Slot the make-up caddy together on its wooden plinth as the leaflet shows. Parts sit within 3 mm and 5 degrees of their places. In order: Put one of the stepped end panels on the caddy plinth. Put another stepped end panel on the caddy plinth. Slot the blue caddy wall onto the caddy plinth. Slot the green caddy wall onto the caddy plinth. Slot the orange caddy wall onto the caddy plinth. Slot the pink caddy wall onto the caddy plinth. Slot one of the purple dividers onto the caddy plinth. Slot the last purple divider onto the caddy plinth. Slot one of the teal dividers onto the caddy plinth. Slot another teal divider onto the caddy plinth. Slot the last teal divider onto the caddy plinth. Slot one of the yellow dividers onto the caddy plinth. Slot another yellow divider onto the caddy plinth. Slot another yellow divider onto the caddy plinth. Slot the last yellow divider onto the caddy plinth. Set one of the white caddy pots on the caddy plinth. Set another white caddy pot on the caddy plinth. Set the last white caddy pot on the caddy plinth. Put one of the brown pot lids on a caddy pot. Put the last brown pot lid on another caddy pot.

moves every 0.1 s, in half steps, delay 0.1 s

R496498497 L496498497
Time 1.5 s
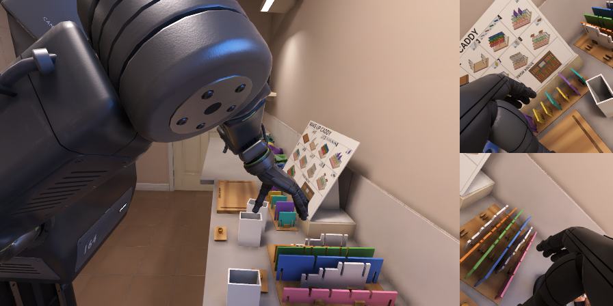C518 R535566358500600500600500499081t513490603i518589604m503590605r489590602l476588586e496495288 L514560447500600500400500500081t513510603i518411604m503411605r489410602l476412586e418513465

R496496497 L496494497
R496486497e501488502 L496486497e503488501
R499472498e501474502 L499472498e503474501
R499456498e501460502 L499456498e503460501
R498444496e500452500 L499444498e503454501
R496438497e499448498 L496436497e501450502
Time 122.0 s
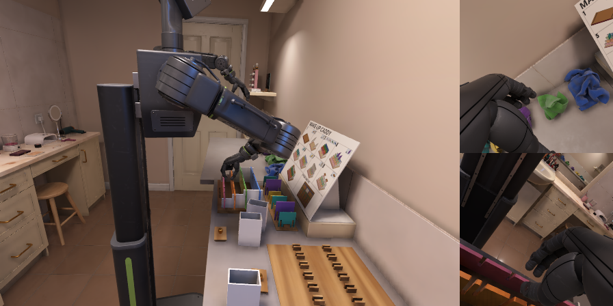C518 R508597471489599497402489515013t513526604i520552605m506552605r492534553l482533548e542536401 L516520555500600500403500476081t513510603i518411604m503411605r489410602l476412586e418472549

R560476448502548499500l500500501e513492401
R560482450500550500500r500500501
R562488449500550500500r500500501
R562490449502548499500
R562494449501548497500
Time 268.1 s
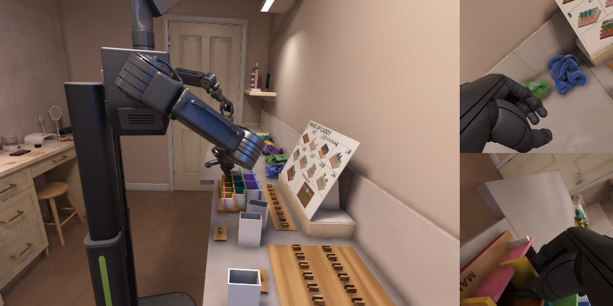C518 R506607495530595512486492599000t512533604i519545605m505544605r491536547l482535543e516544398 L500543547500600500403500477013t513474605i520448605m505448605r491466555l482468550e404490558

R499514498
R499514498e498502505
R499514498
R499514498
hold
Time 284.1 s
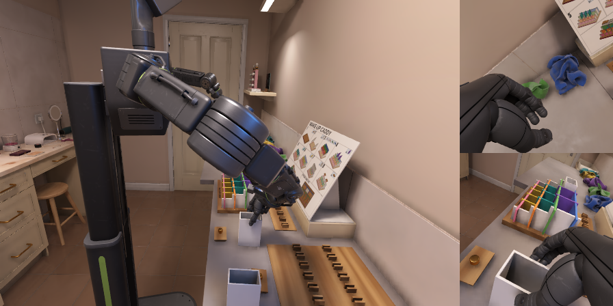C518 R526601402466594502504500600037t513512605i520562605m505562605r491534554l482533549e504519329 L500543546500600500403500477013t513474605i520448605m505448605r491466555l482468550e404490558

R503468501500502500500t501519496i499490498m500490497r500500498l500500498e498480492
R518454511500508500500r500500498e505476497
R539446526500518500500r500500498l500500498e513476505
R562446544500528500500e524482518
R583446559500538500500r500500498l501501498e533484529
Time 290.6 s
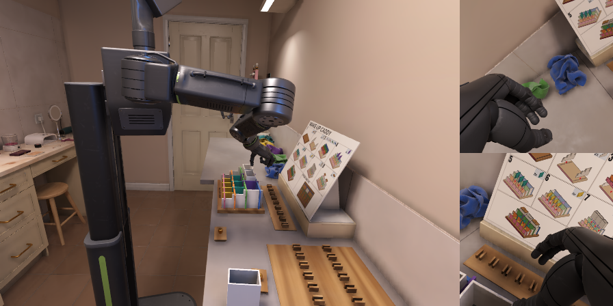C518 R541578467498594534600499508055t512505605i520573605m506573605r492534554l483532549e530510383 L500543547500600500403500477013t513474605i520448605m505448605r491466555l482468550e404490558

R588442404500488500500l500500501
R588448399500486500500
R586452396500484500500e471448405
R584454392500482500500e467446414
R580458388500478500500e463448420
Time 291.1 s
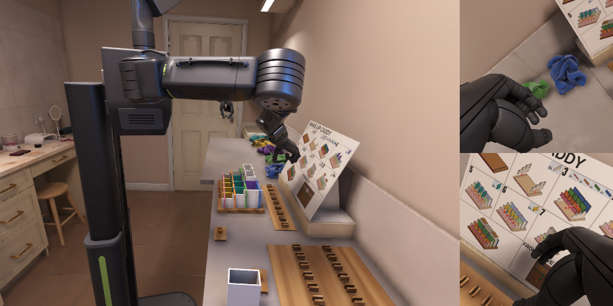C518 R562566444494594533598500519055t512505605i520573605m506573605r492534555l482533550e526496357 L500543547500600500403500477013t513474605i520448605m505448605r491466555l482468550e404490558

R574460384500476500500e460462424
R567462378500472500500e457486423
R557464372500470500500e453498423
R542468368501464497500e448512423
R527470364501460497500
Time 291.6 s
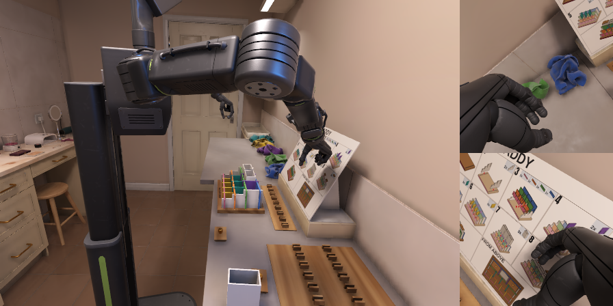C518 R576558418486594531592501539055t512505605i520573605m506573605r492534555l482533550e516492340 L500543546500600500403500477013t513474605i520448605m505448605r491466555l482468550e404490558

R505476363501456497500
R481482365502452499500
R460488371500450500500
R441494378500450500500
R424502385500450500500
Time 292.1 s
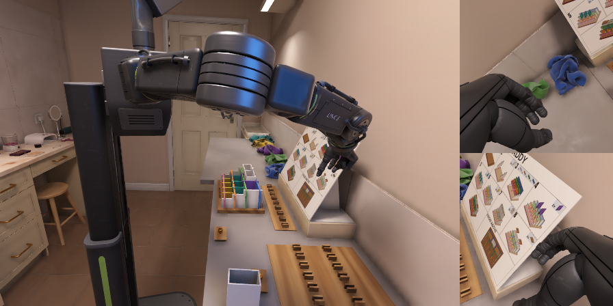C518 R572555390478594526574499567055t512505605i520573605m506573605r492534555l482533550e503499325 L500543546500600500403500477013t513474605i520448605m505448605r491466555l482468550e404490558

R412508391500450500500
R402516398500450500500
R396522405498452501500
R392528411499452503500
R389534419499454503500
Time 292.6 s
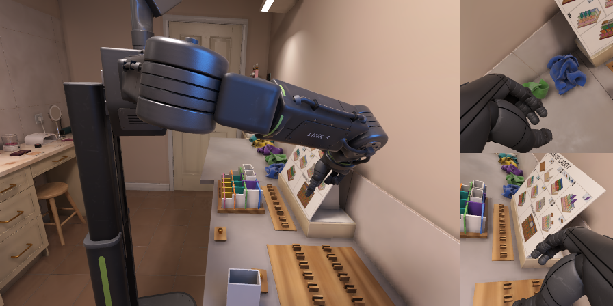C518 R555558369472594518550498586055t512505605i520573605m506573605r492534555l482533550e491502317 L500543546500600500403500477013t513474605i520448605m505448605r491466555l482468550e404490558

R388544422499456503500
R388552426498456501500
R391562432498458501500
R395574436499460503500
R406588445497464504500
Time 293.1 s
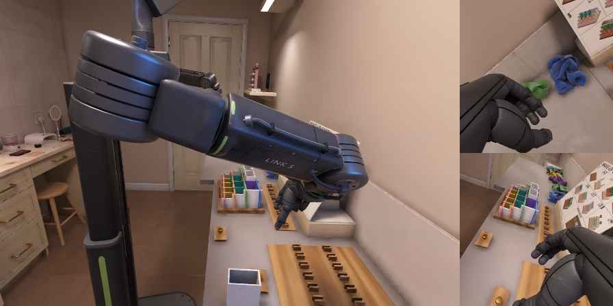C518 R532568352468594509522498598055t512505605i520573605m506573605r492534555l482533550e477503311 L500543546500600500403500477013t513474605i520448605m505448605r491466555l482468550e404490558

R418600452497470504500
R437604465498476501500
R456600476498484501500
R474582486500490500500
R486564493
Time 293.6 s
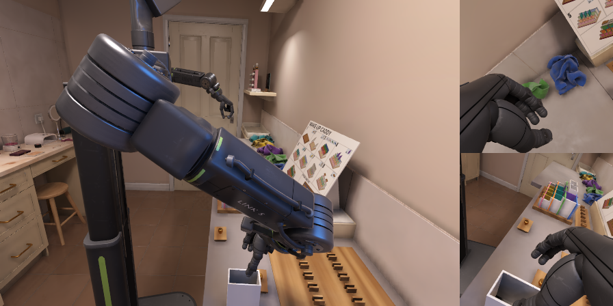C518 R518589344466594502503499600055t512505605i520573605m506573605r492534555l482533550e476505310 L500543546500600500403500477013t513474605i520448605m505448605r491466555l482468550e404491558

R492538497499498498500
hold
hold
hold
hold
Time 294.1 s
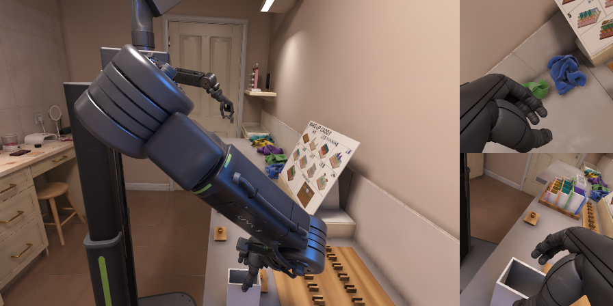C518 R517596343466594501502500600055t512505605i520573605m506573605r492534555l482533550e480507312 L500543546500600500403500477013t513474605i520448605m505448605r491466555l482468550e404490558

hold
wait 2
R499498503
hold
R499498503
hold
